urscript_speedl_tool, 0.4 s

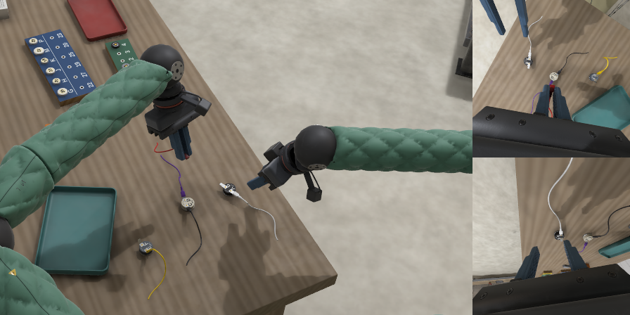R 146 1261 1051, -43 84 32, -60 0 -80, 48. L -25 1195 1054, 23 95 -21, -71 2 -70, 9. Camera 1347, 5 75 66, 100 -7 0

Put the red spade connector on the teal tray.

speedl(in_tool([0.044, -0.048, -0.120, 0.00, 0.00, 0.00]), a=5) # right
rq_move(143) # right
speedl(in_tool([-0.020, 0.242, -0.010, -0.10, -0.25, 0.36]), a=5) # left
rq_move(254) # left
